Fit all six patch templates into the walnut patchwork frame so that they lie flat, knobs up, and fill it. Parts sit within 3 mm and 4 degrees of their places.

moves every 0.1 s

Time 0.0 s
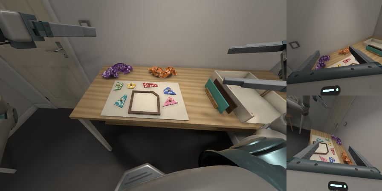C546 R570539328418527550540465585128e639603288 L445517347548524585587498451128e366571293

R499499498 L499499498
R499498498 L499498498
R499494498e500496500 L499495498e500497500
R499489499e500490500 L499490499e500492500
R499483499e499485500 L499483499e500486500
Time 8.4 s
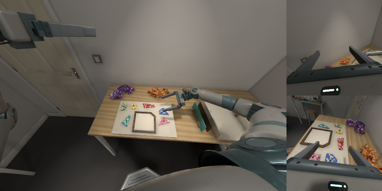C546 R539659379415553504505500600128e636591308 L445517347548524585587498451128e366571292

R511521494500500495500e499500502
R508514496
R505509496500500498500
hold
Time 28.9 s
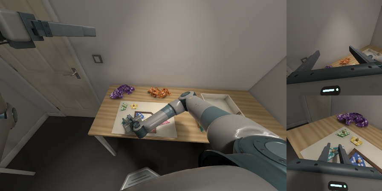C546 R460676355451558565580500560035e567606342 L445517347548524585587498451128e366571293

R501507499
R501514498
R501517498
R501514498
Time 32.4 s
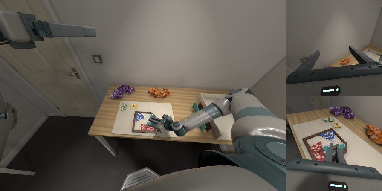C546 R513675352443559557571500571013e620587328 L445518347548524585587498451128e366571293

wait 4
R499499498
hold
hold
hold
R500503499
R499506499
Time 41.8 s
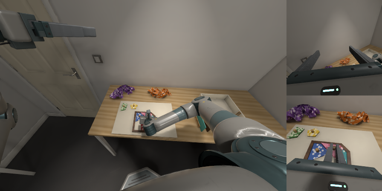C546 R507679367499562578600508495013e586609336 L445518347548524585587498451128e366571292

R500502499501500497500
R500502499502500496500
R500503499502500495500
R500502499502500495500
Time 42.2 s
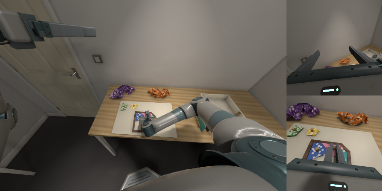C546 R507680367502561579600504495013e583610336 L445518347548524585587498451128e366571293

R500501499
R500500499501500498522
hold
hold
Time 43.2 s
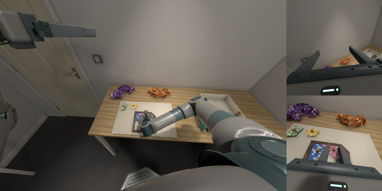C546 R507678367504560580600501494035e581611336 L445518347548524585587498451128e366571292

R474478523501513500500e457498513
R463485533502518499500
R457492537502520499500
R455496538502521499500
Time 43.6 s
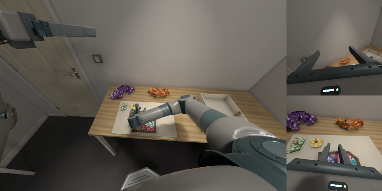C546 R496672377518559579597501477035e565611340 L445517347548524585587498451128e366571293

R456497538502521499500
R458499537502521499500
R461502534501519500500
R469507526501515500500
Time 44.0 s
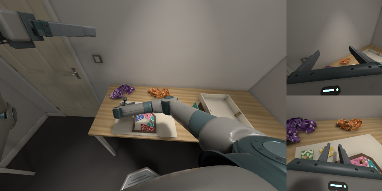C546 R481673391540557572587500452035e539612338 L445517347548524585587498451128e367571293

R479511519501510500500
R489509510501506500500
hold
hold
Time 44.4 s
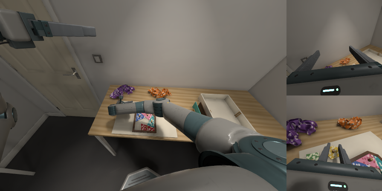C546 R476675395546557569583500445035e527612335 L445517346548524585587498451128e367571293

R502500500
hold
hold
hold
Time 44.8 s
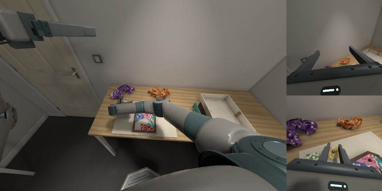C546 R476676395545557569584500445035e526612335 L445517347548524585587498451128e367571292

hold
R502499500
hold
hold
R502499499
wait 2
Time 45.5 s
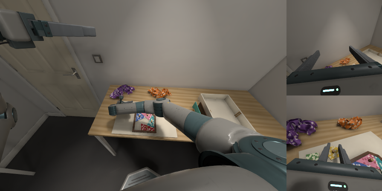C546 R477676395545557569584500445035e527612335 L445517347548524585587498451128e367571292

hold
R501507499
R501514499
R501517498
R501514498
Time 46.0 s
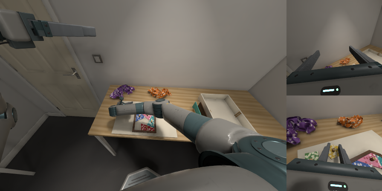C546 R477679395545557569584500445035e526613334 L445517347548524585587498451128e367571292

R501508499
hold
hold
R501500499500499501474
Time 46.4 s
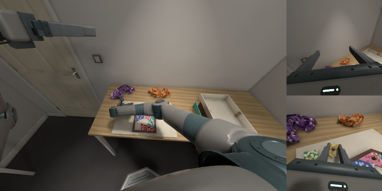C546 R477682395545557569584500445035e525614333 L445517347548524585587498451128e367571293

hold
hold
R501499499500500500500
hold
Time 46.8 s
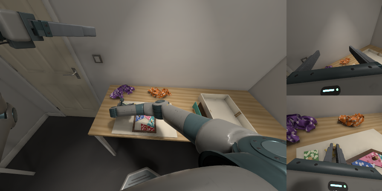C546 R476682395544557569584500446013e526614333 L445517347548524585587498451128e367571293

hold
R502490499500500500490
R502479499500499500500
R504467496500493500500
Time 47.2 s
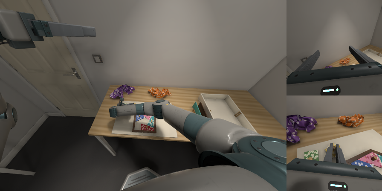C546 R477679394544557569584500446013e527613334 L445517347548524585587498451128e367571292

R506462492501486500500
R508470487501480500500
R509482485501477500500
R509492484501476500500e547490513
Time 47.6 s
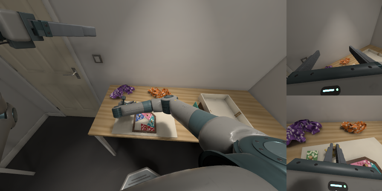C546 R478669391530556577593501463013e541610340 L445517346548524584587498451128e367571293

R508497484501476500500
R508499484501476500500
R508500484501476500500
R508499484501476500500
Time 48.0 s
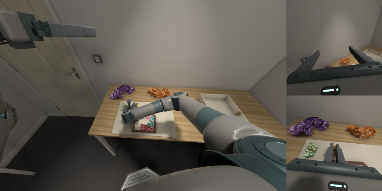C546 R480669386507555583600501491013e556607343 L445517347548524584587498451128e367571292

R509499484500476500500
R508499484500476500500
R508499484500476501500
R507499484501475501500
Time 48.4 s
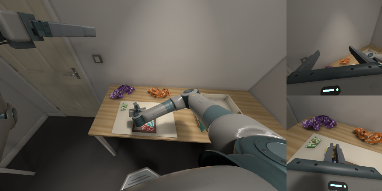C546 R482669382487555583599501515013e571602344 L445517347548524584587498451128e366571292

R508499484501475501500
R508500483501475501500
R508499483500476501500
R508499483500475501500
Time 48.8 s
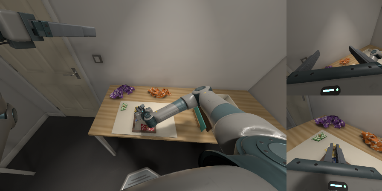C546 R485669376461554575589502545013e586596343 L445517347548524584587498451128e366571292

R508499483500475501500e538476496
R508499482501475501500e536476495
R508499482500476501500e533478494
R508499482500476501500e532480492
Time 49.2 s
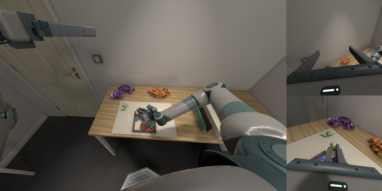C546 R487669371441553561573502569013e599588342 L445517347548524584587498451128e366571292

R507499483500475501500
R508499482500475501500
R508499482500475501500
R508499481500475501500
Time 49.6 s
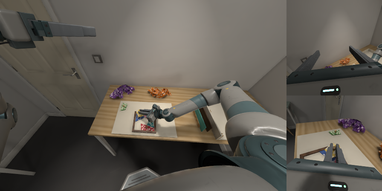C546 R490669365425552542551503586013e609583338 L445517347548524584587498451128e366571292

R508499482500475501500
R508499482500475501500
R509500481500475501500
R510500482500476500500
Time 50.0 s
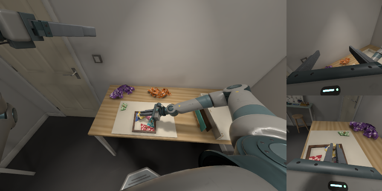C546 R492668361417551522528503596013e617586331 L445517347548524584587498451128e366571292

R511501482500476500500
R510500482500476501500
R509500481499476501500
R508502483499477501500
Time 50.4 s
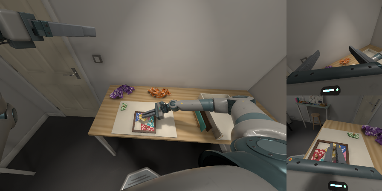C546 R496669354414550495497504600013e621595323 L445517347548524584587498451128e366571293

R507504485499480501500
R505508488500485501500
R503510491500490501500
R501509495
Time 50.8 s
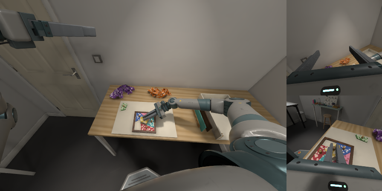C546 R498671351416549479478504598013e618598323 L445517347548524584587498451128e366571292

hold
hold
hold
R500499499
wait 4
R499499498
hold
hold
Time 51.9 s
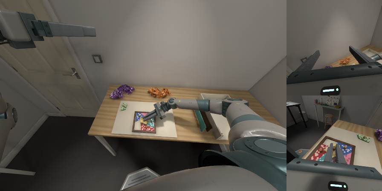C546 R498673350416549477475504597013e617599323 L445517347548524584587498451128e366571292

R498503499
R498506499
R498509499
R500509499501501499500
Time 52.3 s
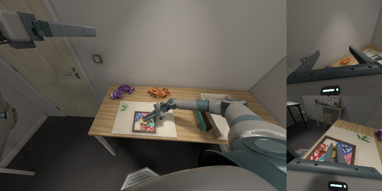C546 R497674350416549477475504597013e616601323 L445517347548524584587498451128e366571293

R500508499
R500506499
R502504501
R503502503e496500503
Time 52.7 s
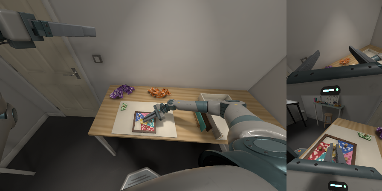C546 R498677350416550478476504597013e616602323 L445517347548524584587498451128e366571292

R503501503
R502501502501500499500
R500502500502500497500
R499502499504500496500
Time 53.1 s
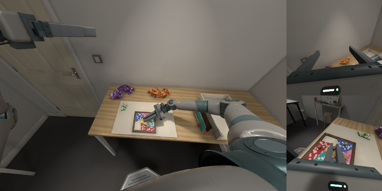C546 R498678351416550478476503597013e615601324 L445518347548524584587498451128e366571292

R499503498504500495500
R499502498504500495500
hold
R500500499501500498522
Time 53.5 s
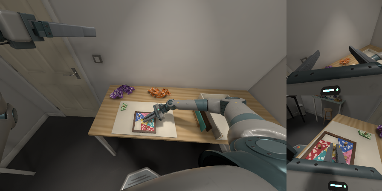C546 R498679351419555480476500597013e615599325 L445518347548524585587498451128e366571292

hold
hold
hold
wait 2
R499490499
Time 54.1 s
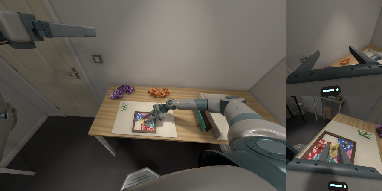C546 R498680351420556480476500597035e615598326 L445518347548524585587498451128e366571292

R496482501
R484477511501499499500
R471479521501499498500
R458485531501498497500
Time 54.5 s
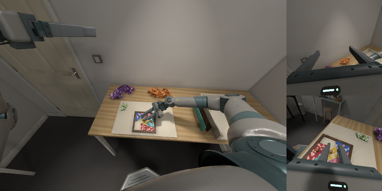C546 R494674354420557480476500597035e613595329 L445517347548524585587498451128e366571293

R453492536501498497500
R451497538501498497500e444501532
R451498538501499497500
R451499537501499497500
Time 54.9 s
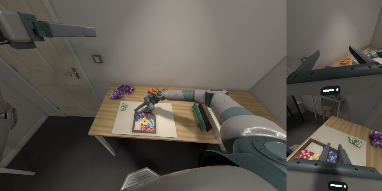C546 R479672366423560478473501596035e597596339 L445518347548524585587498451128e366571292

R451499537502499496500
R452499537502499496500
R452499537502499496500
R453501536
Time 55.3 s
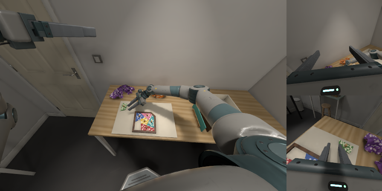C546 R464672378425563478472500596035e576596346 L445518347548524585587498451128e366571292

R456502534501499497500
R465507527
R476510518501500498500
R487509509
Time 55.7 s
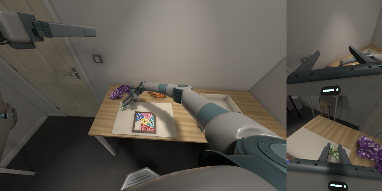C546 R450675389428565477470501595035e555597348 L445518346548524585587498451128e367571292

R495505503
R500501501
R501500500501500500500
R501499499
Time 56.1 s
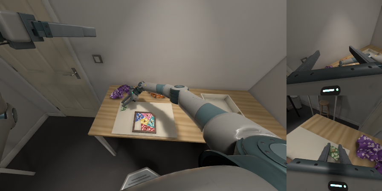C546 R448676390428566477471501596035e551598348 L445518346548524585587498451128e366571292

hold
R500502498
R501510498
R501515497
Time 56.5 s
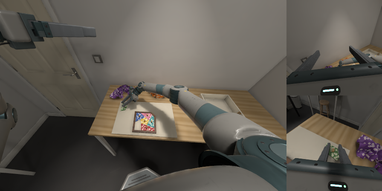C546 R448677390428566478470500596035e550599347 L445518346548524585587498451128e366571292

R501516498
R501511498
hold
hold
